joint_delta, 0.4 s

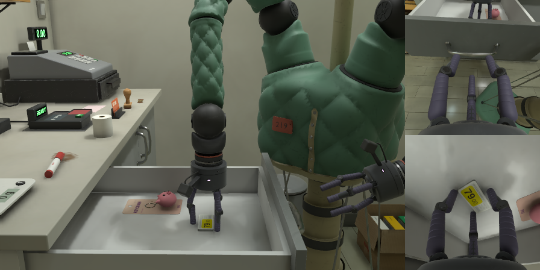R joints -8 44 60 56 137 -29 3, 482 -27 11, 0 0 -100, 71 -71 0, 63. L joints 66 42 45 105 85 53 -1, 308 187 80, 66 -66 -37, -48 -74 47, 56. Torso joints 329. Camera 1073 583 466, -66 -70 -28, -73 69 -1

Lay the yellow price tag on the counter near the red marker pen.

R497493499507504497499480
